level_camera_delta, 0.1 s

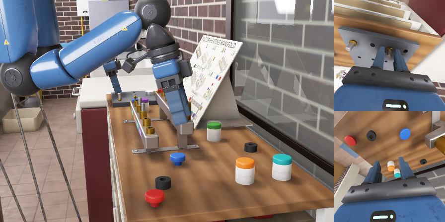R 27 217 808, 25 97 -4, 16 0 99, 52. L -216 314 1606, 26 97 4, -18 0 98, 28. Base. Camera 1261, -1 25 97, 100 2 0

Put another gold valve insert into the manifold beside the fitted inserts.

R500500500 L500503500500500500472 B500500500
